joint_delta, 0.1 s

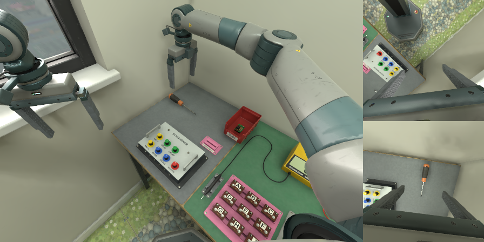R joints 90 19 -86 58 -92 93 5, 773 -156 178, 1 0 -100, 57 -82 0, 128. L joints 112 50 -100 125 -76 87 -105, 483 229 256, 1 -1 -100, -1 100 -1, 128. Torso joints 705. Base. Head -12 49. Camera 133 -15 627, 64 -14 -75, -21 -98 0

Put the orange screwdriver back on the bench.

R501499500498501502499500 B500500500 E500500
